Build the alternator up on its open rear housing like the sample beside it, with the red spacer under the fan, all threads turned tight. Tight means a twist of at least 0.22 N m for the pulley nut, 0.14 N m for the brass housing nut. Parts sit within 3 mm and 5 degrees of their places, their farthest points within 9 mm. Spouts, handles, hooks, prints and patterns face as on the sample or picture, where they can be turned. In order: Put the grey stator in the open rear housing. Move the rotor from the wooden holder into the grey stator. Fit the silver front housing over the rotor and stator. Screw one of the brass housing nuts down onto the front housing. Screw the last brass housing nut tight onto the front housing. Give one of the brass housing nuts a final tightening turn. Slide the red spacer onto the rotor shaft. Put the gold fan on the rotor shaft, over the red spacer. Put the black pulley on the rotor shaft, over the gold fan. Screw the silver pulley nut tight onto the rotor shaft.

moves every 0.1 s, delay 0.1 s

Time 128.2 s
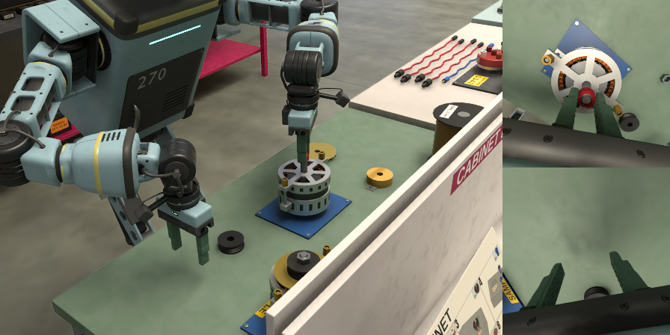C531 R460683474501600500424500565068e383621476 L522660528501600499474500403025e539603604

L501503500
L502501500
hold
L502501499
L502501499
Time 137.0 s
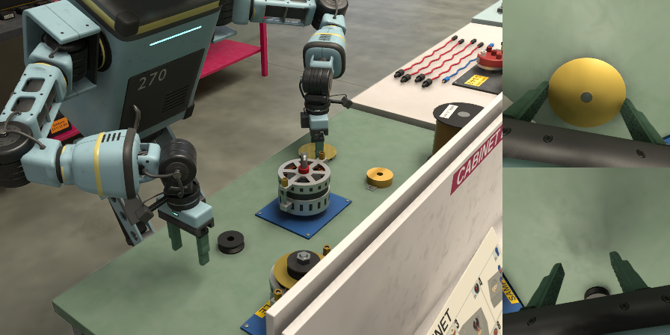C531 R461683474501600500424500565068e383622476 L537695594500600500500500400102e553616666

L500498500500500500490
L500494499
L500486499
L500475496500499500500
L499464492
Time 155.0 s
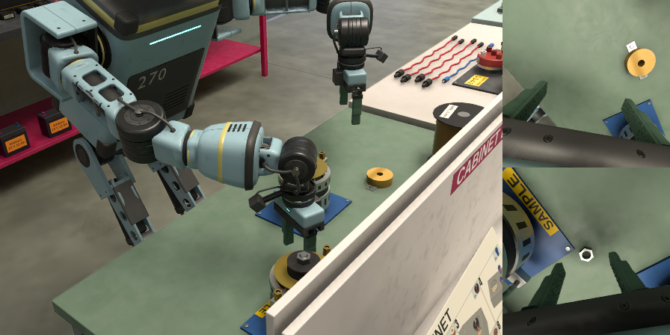C531 R516687475500600500452500588050e442624496 L557660584500600500511500401110e554602661

R500516500
R500517500500499500500
R500515500
R500513500
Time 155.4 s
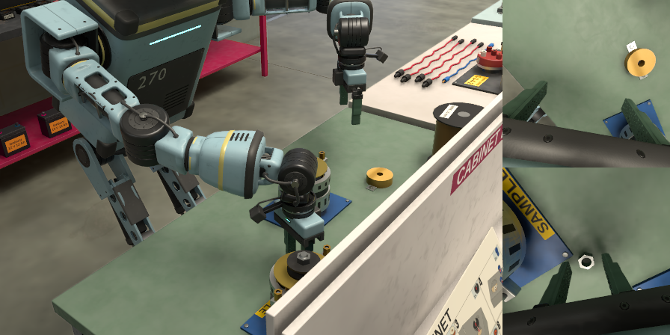C531 R516694475500600500451500587045e443627498 L557660584500600500511500401110e554602661

R500507500
hold
hold
R500502500500500500460
R500502500500500500460
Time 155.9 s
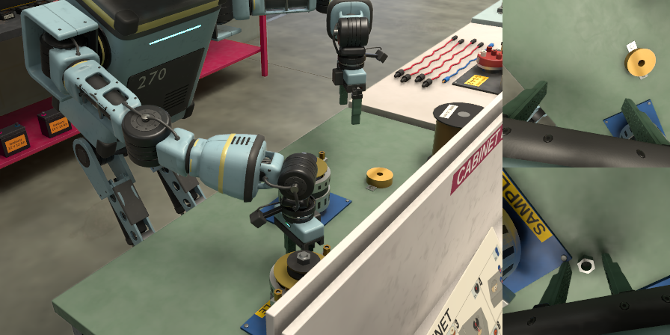C531 R516695475500600500451500587045e443627499 L557660584500600500511500401110e554602661

R500502501501500500460
R499502502501500500473
hold
hold
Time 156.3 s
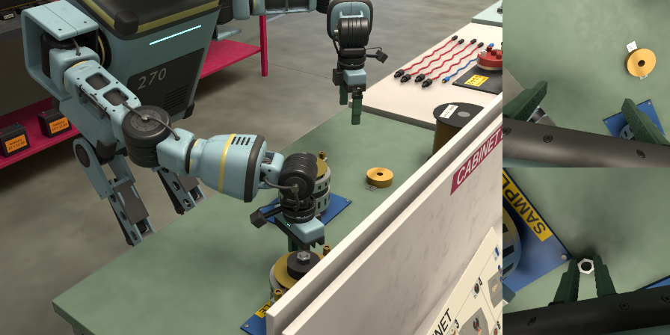C531 R516695476501600500451501587021e443627499 L557660584500600500511500401110e554602661

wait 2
R499499499
R499493499
R500484500500499500500
R501475502500495500500e498486492
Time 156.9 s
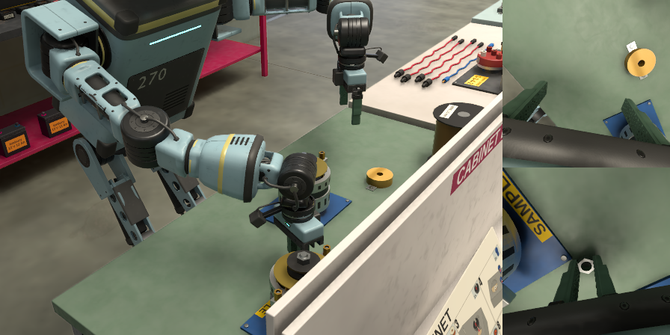C531 R515693475500600500451500587021e442626497 L557660584500600500511500401110e554602661

R501469503500491501500
R500465507500487501500
R501463513501484500500
R502463519501483500500
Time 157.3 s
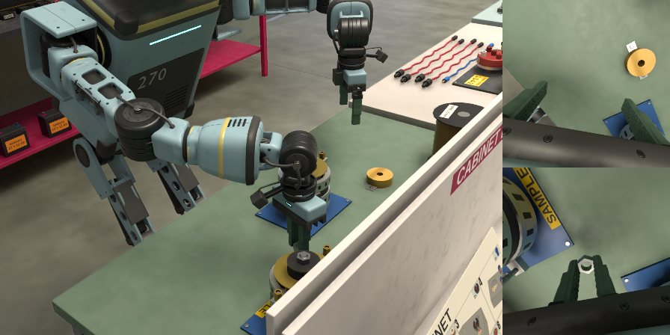C531 R516677479500600500435500576021e440619494 L557660584500600500511500401110e554602661

R503465524500483500500
R503469528500483500500
R503471531500483500500
R504475534500483500500e505487502
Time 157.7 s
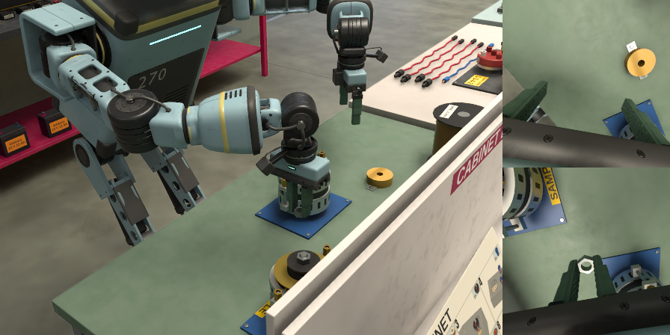C531 R517664489500600500420500560021e440614493 L557660584500600500511500401110e554602661

R504478536500482500500
R504481537500483501500
R504483539501483501500
R504487540501483500500
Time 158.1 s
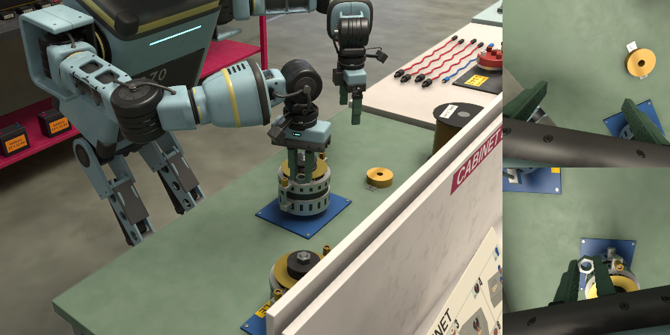C531 R520655504500600500407500536021e444610495 L557660584500600500511500401110e554603661

R504490540500483500500
R505493541500483500500
R505498539500484500500
R503506528500488500500
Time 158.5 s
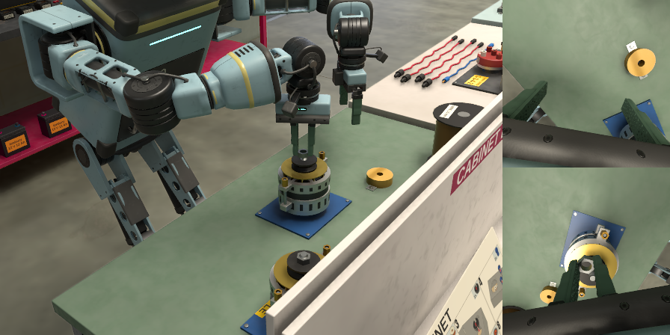C531 R522651522500600500401500511021e450609501 L557660584500600500511500401110e554603661

R501512516501492500500
R500509506501496500500e501502501
hold
hold
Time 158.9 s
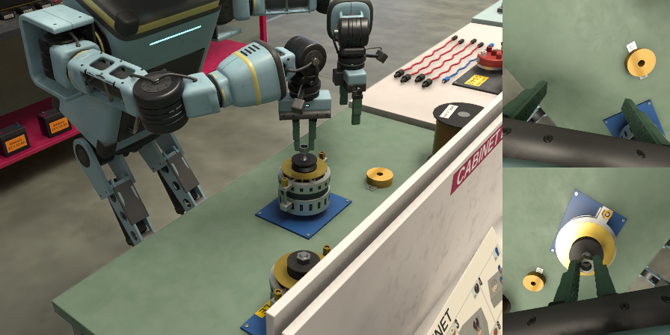C531 R523654528500600500400500501021e451610502 L557661584500600500511500401110e554603661

R501504500
R501509500
R500512500
R500512500
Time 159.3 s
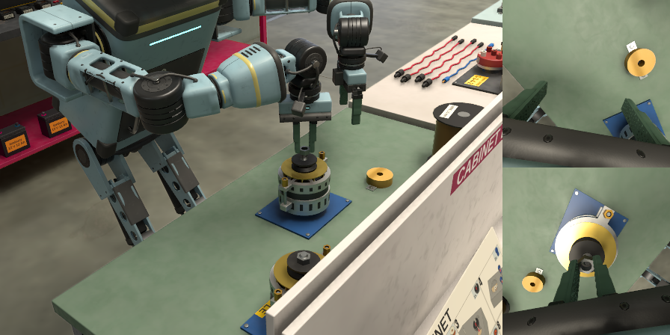C531 R523657528500600500400500501021e451612502 L557660584500600500511500401110e554603661

R500508500
hold
hold
hold
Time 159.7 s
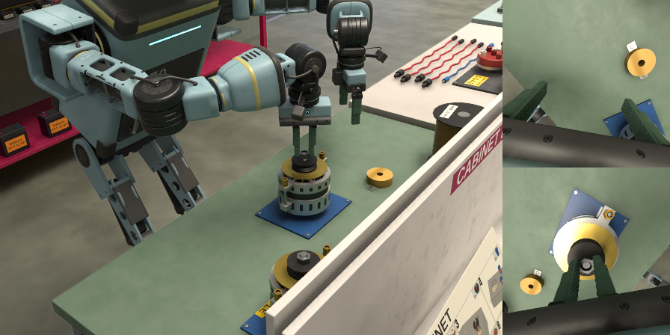C531 R523658528500600501400500501021e451612502 L557660584500600500511500401110e554603661

R501506500500522500500
R501506500500545500500
R501506500500554500500e500505501
R501505500500554500500e500504501
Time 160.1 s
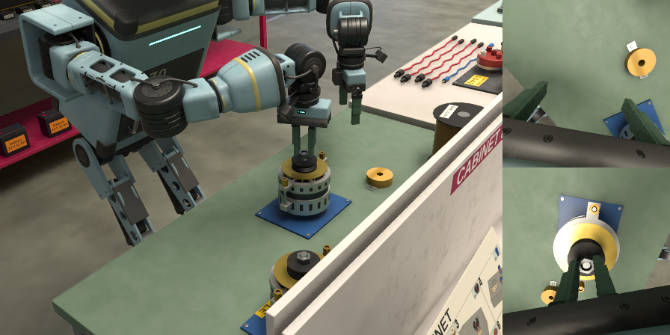C531 R523658528500600500419500559021e451613503 L557660584500600500511500401110e554603661

R501505500500554500500e500505501
R501505500500555500500e500506501
R502505499499555500500
R502505499500554500500
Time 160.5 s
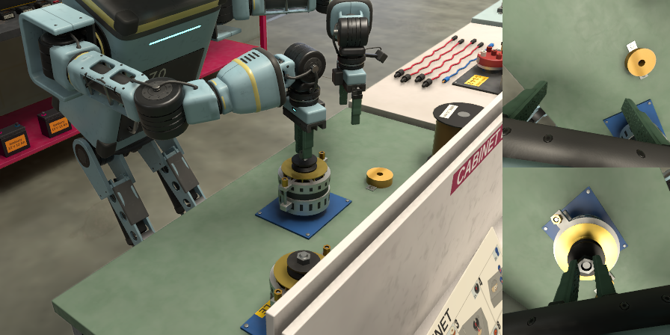C531 R523658529500600500477500597021e451615503 L557660584500600500511500401110e554603661

R502505499500554500500
R502505499499555500500
R502505499499555500500e500506502
R502505498500555500500e500505501
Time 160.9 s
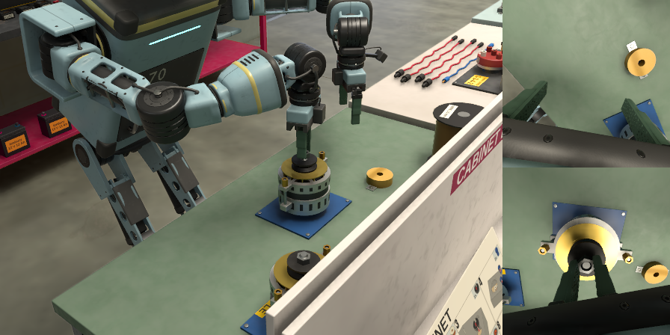C531 R523658529499600500554500584021e452618504 L557660584500600500511500401110e554603661

R502505498500555499500e501507502
R502505498499555500500e500508503
R502505498499554500500e500508503
R501505498499554499500e499509502
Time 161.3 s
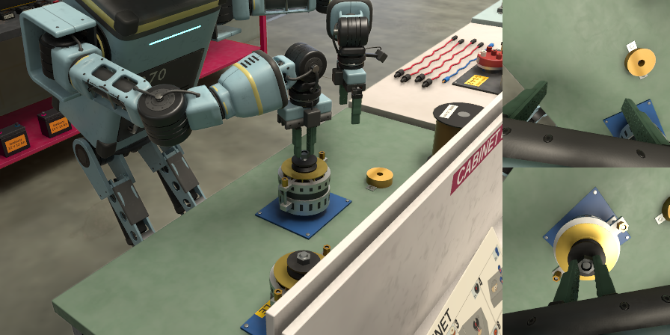C531 R523658529499600500600501509021e452620505 L557660584500600500511500401110e554603661

R501505498499555500500e499509503
R501504498500555500500e500509503
R501504498499555499500e500510503
R501504498499551500500e500510504
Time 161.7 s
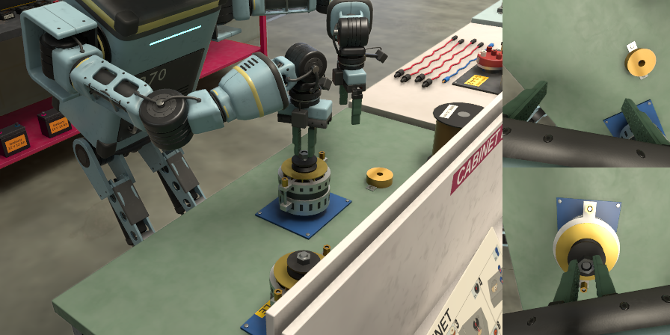C531 R523658529499600500582501442021e452623507 L557660584500600500511500401110e554603661

R500504498500532500500e499507502
R500504498500512500500
hold
hold
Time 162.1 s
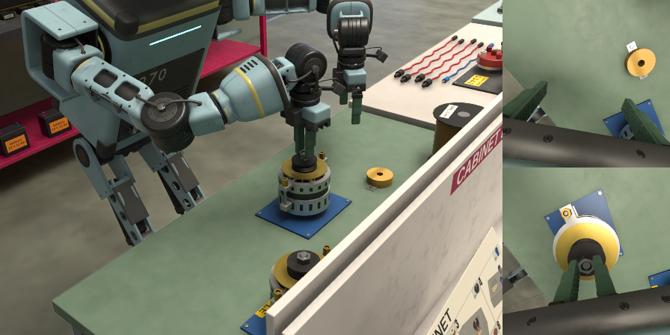C531 R523658529499600501562501422021e452624507 L557660584500600500511500401110e554603661

R500504498499501500516
hold
hold
hold
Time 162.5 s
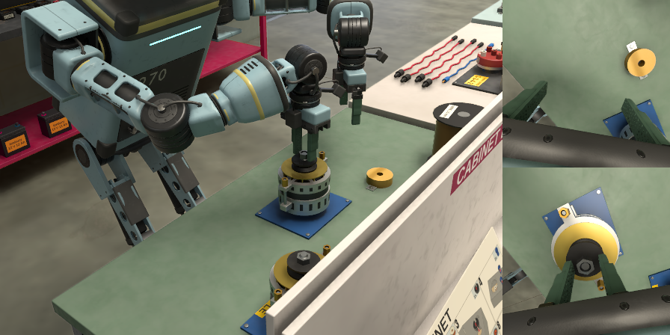C531 R523660528499600500562501421037e452625507 L557661584500600500511500401110e554603661

R500500501500488500500
R500500500501467500500
R500500499501452500500e499484492
R500500499500447500500
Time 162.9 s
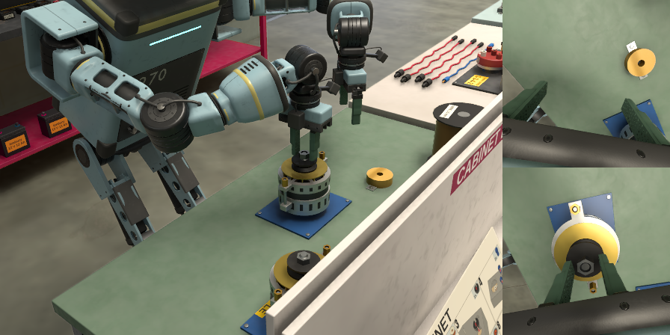C531 R523660528499600500589501454037e452622506 L557660584500600500511500401110e554603661

R500500500500447500500
R500501501500446500500e500492497
R500500500500446500500
R500499500500447500500
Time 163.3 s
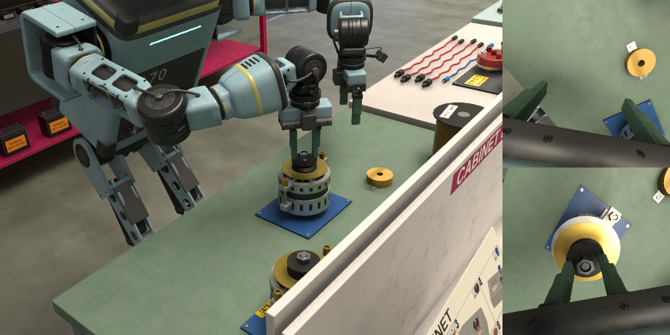C531 R523659528500600499595500532037e451618504 L557660584500600500511500401110e554602661

R500500500501447501500
R500500500501446501500
R500500500500446500500e499493497
R500500500500447500500
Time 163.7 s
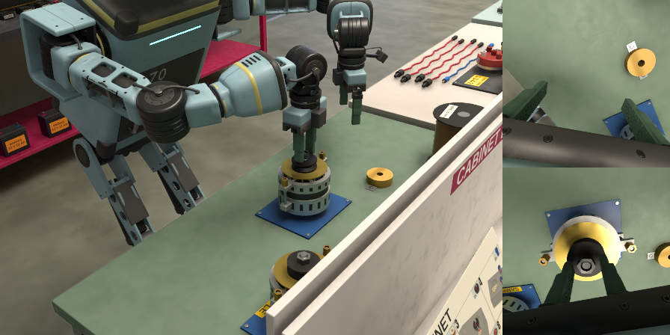C531 R523659528500600500542500591037e451616503 L557661584500600500511500401110e554603661

R500500500500447500500
R500500500500446500500
R500500500500446500500e499494498
R500500500501447500500
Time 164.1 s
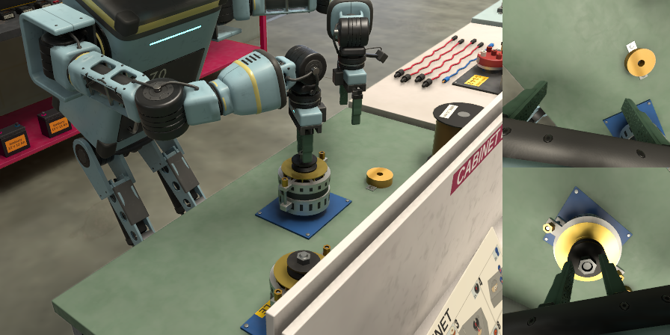C531 R523659528500600500464500593037e451614503 L557660584500600500511500401110e554603661

R500500500500447500500
R500501500500446500500
R500500500500446500500
R500500500500447500500e500494499
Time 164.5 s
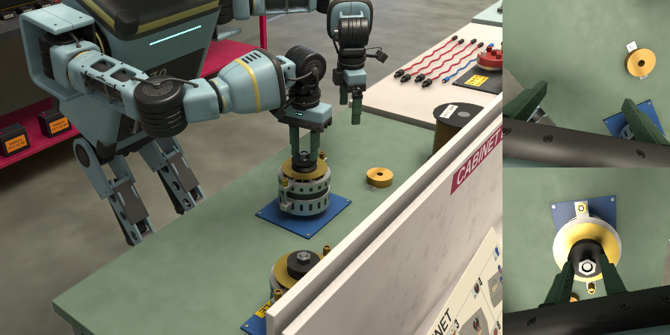C531 R523659528500600500408500539037e451613502 L557660584500600500511500401110e554603661

R500500500500447500500
R500500500500447500500
R500501500500446501500
R500500500500446500500
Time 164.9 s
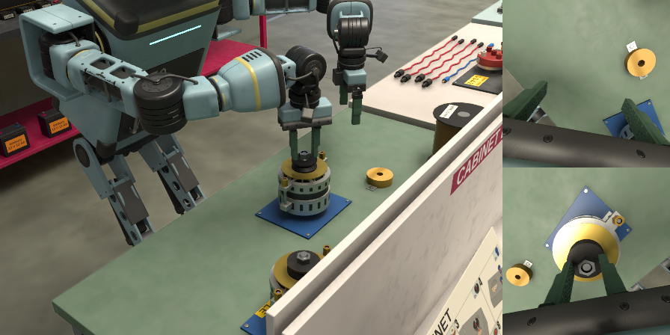C531 R523660528500600500408500461037e451611502 L557660584500600500511500401110e554602661

R500500500501447500500e500496499
R500500500500447500500
R500500500500458500500
R500500500500479500500
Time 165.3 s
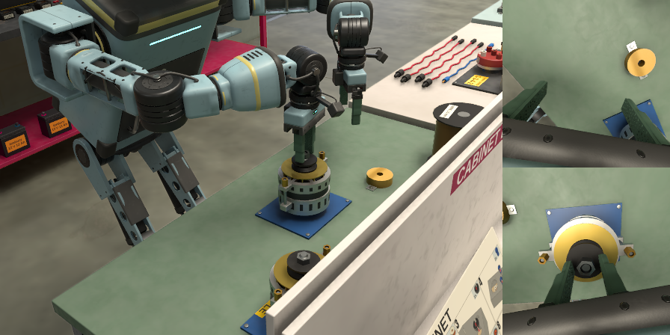C531 R523659529500600500459500409037e451610502 L557660584500600500511500401110e554603661

hold
hold
R500500500500501500463
hold
hold
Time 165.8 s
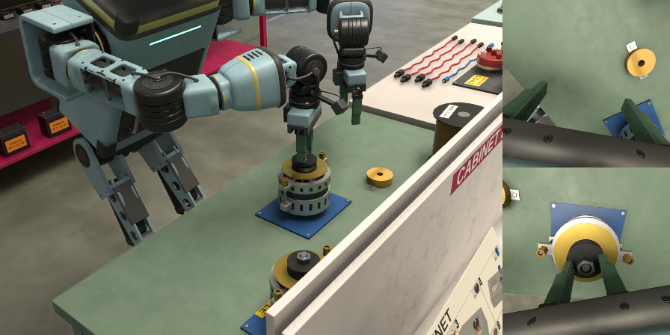C531 R523660528500600500463500407028e451610502 L557660584500600500511500401110e554603661

hold
R499500499500504500500
R499500499500522500500
R499500499500542500500e500498499
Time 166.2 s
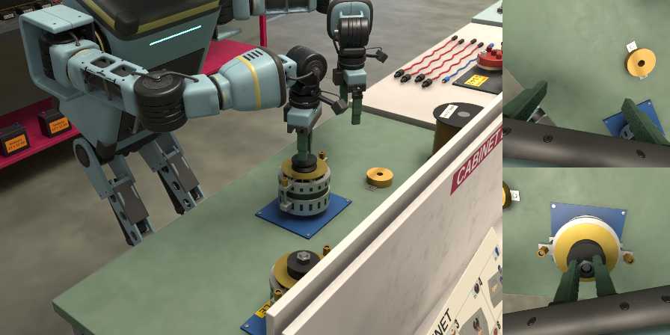C531 R523660529500600500457500410021e451611502 L557660584500600500511500401110e554603661

R500500500500552500500
R500500500500554500500
R500500500500554500500
R500500500500554500500
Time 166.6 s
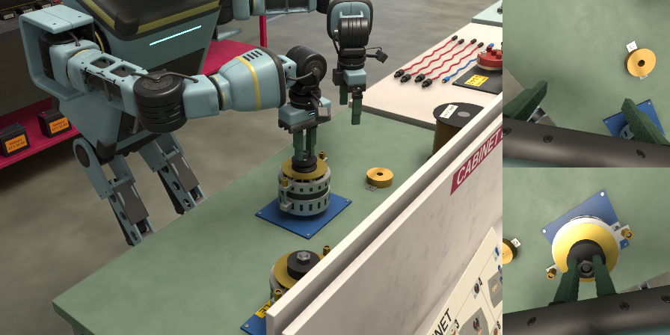C531 R523660528500600501406500465021e451611502 L557660584500600500511500401110e554603661

R500499500500553500500e500501500
R500499500500553500500
R501499500500554500500
R501499500499554500500
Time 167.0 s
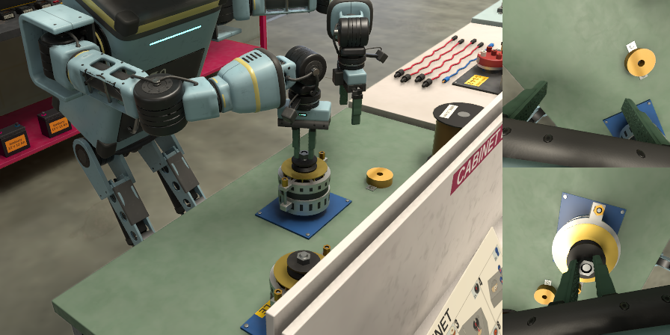C531 R523660528500600501410499543021e451613502 L557660584500600500511500401110e554603661

R501499500499553499500e501502501
R501499500500553499500
R502499499500554500500
R502499499499554500500e501501502
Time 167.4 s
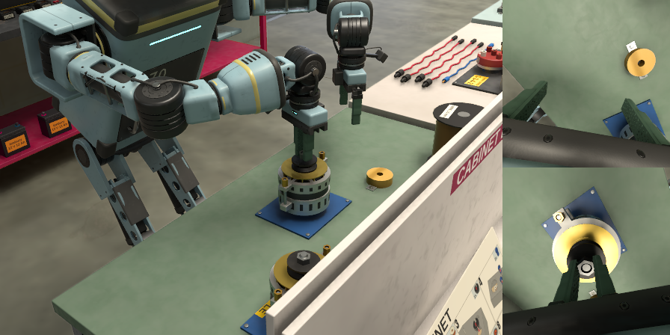C531 R523660529499600500478499598021e451615503 L557660584500600500511500401110e554603661

R502499499499554499500
R502499499499554499500
R502499499499554500500
R502499498499553500500e501502502
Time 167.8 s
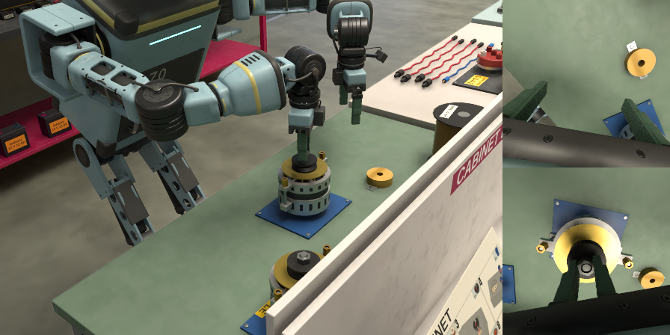C531 R523660529499600500547500588021e451617504 L557660584500600500511500401110e554602661

R502499498499553500500
R502499498499554500500
R501499498499554500500
R501499498499554500500e501503502
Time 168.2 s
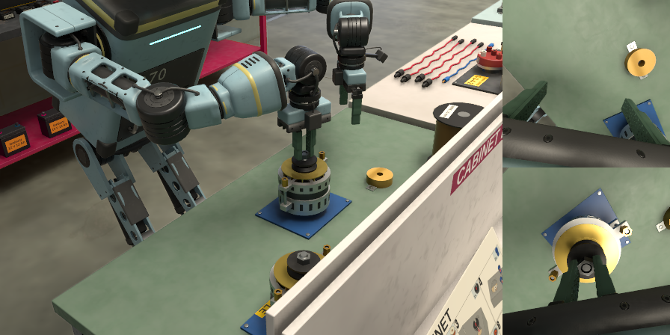C531 R523660529499600500596501528021e451619505 L557660584500600500511500401110e554602661

R501498498499554500500
R501498498499554500500
R501498498499554500500
R500498498499550500500e501503502
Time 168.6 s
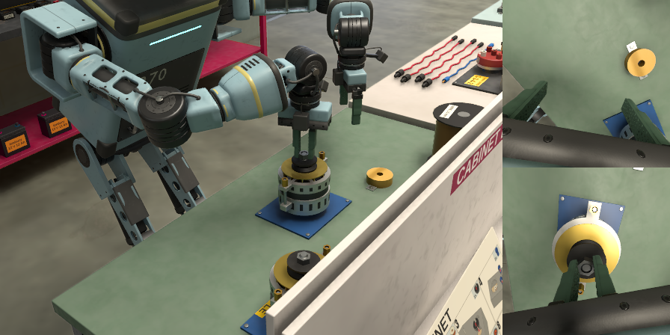C531 R523660529499600500586501450021e452622506 L557660584500600500511500401110e554603661

R500498498499531500500
R500498498500512500500
hold
hold
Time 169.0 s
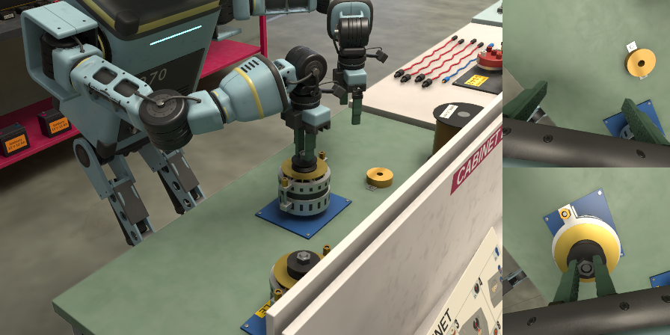C531 R523660529499600501561501421021e452622506 L557660584500600500511500401110e554603661

R500498498499499500516
hold
hold
hold
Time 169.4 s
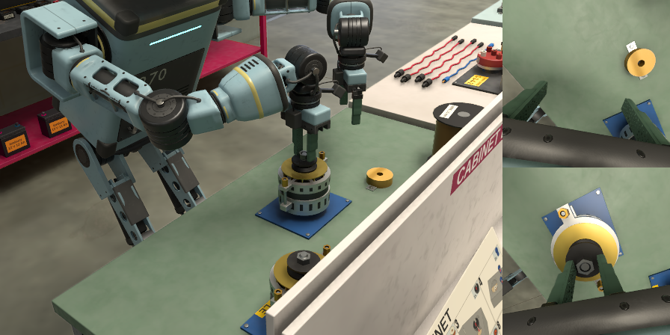C531 R523659528499600500561500421037e452622506 L557660584500600500511500401110e554603661

R500500501500496500500
R500500501501478500500
R500500500501458500500
R500500499500448500500
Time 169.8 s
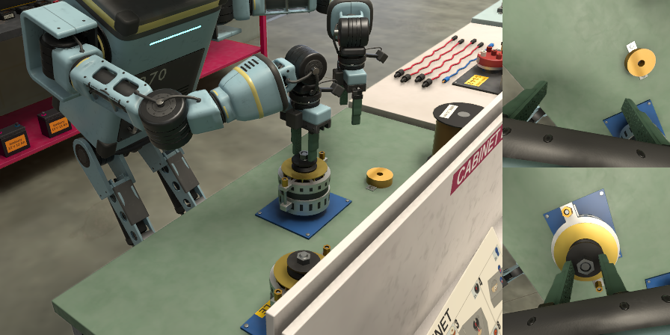C531 R523659528499600500578501437037e452621505 L557660584500600500511500401110e554603661

R500500500500446500500e500491496
R500500500500447500500
R500500500500447500500
R500500500500446500500
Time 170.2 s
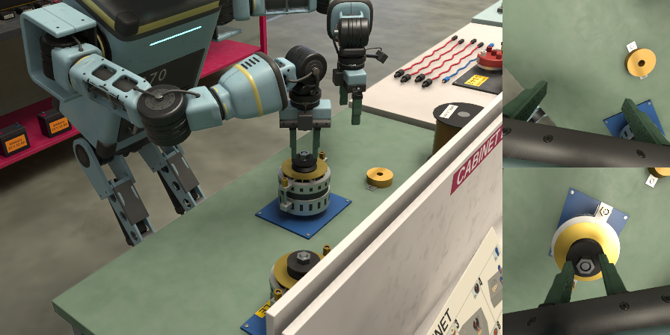C531 R523659528500600500599500512037e451618504 L557661584500600500511500401110e554603661

R500500500500446501500e499493498
R500500500500447501500
R500500500500447500500
R500500500501446500500
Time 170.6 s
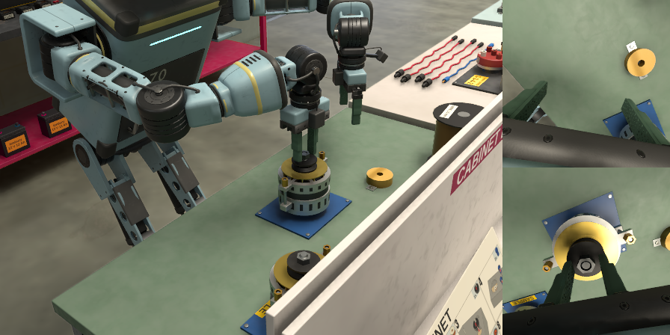C531 R523659528499600500560501580037e451616503 L557660584500600500511500401110e554603661

R500500500501446500500e499493498
R500500500500447500500
R500500500500447500500
R500501500500446500500
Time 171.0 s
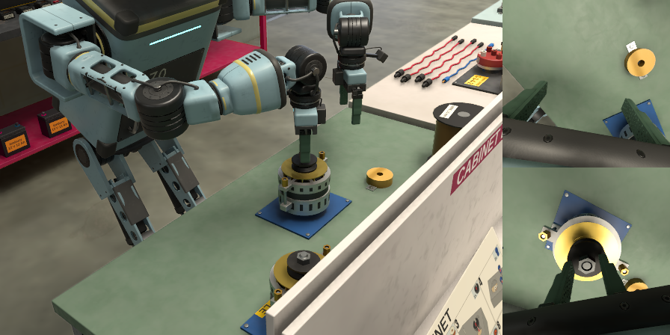C531 R523659528500600500484500599037e451614503 L557660584500600500511500401110e554602661

R500500500500446500500
R500499500500447500500e499494498
R500500500500447500500
R500500500500446500500
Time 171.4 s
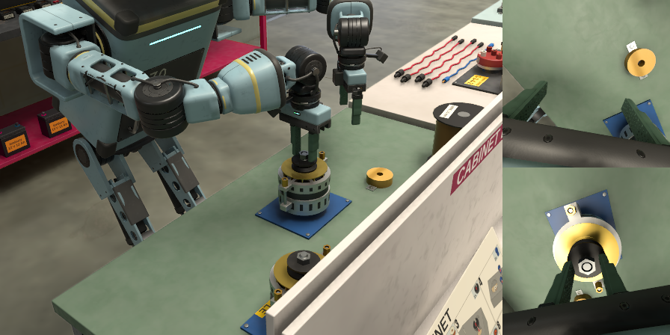C531 R523659528500600500418500557037e451612502 L557661584500600500511500401110e554603661

R500500500500446500500
R500500500500447500500
R500500500500447500500e500494499
R500500500500446500500
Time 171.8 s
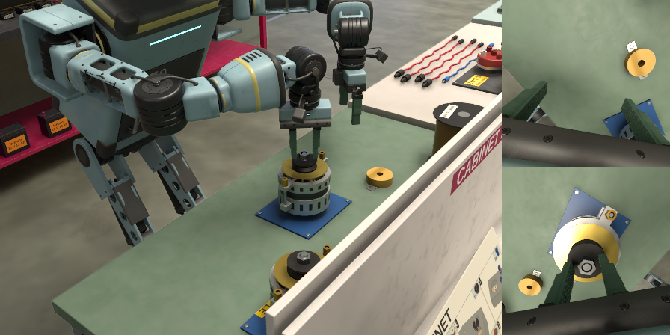C531 R523660529500600500402500480037e451611502 L557660584500600500511500401110e554603661

R500500499500446500500
R499500500500447501500
R500500500500451501500
R500500500501469500500
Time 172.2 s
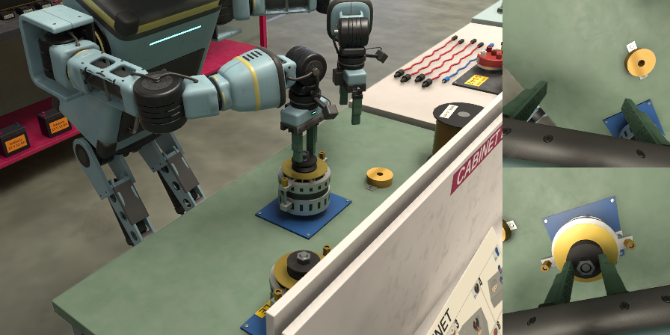C531 R523660528499600500446500416037e451610502 L557660584500600500511500401110e554603661

R500500500501488500500
R500500500500498500500
hold
R500500500500501500463
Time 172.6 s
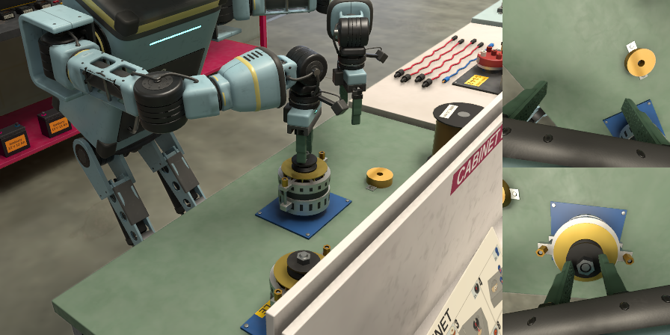C531 R523660528499600501463500407037e451610502 L557660584500600500511500401110e554603661

hold
R500500500500500500500
hold
R500500499500504500500
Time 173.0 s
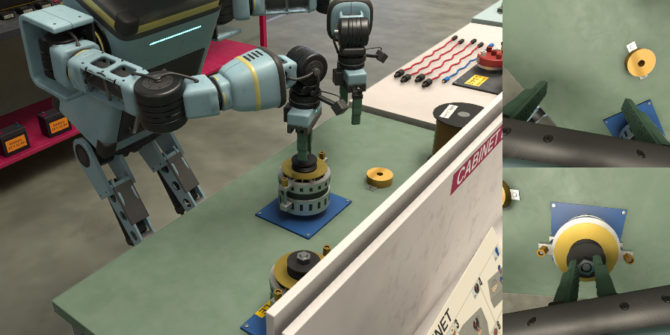C531 R523660529499600501462500407021e451610502 L557660584500600500511500401110e554603661

R500500499500522500500e499497499
R500500499499542500500
R500500499499552500500
R500500499499554500500
